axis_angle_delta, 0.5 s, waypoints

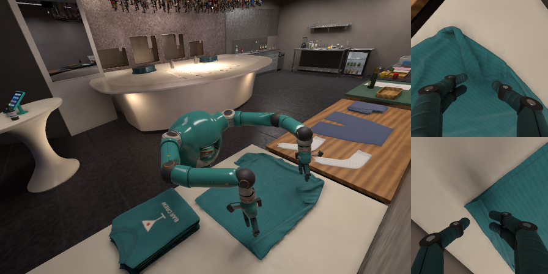R 675 -226 112, 19 3 -98, -83 54 -15, 34, tips 0 -26 146, 12 25 147, -12 25 147. L 665 214 116, 19 3 -98, 63 -77 10, 44, tips 0 31 145, 12 -30 147, -12 -30 147. Base. Camera 948 -631 788, -70 53 -48, 63 77 -6

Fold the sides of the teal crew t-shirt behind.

right position: 0.8 0.8 -5.3; rotation: -0.19 0.13 0.97 34.8; thumb: 0.0 0.0 0.0; index: 0.0 0.0 0.0; middle: 0.0 0.0 0.0
left position: -0.2 0.6 -5.2; rotation: -0.21 0.17 0.96 23.9; gripper: 4.4; thumb: 0.0 0.0 0.0; index: 0.0 0.0 0.0; middle: 0.0 0.0 0.0
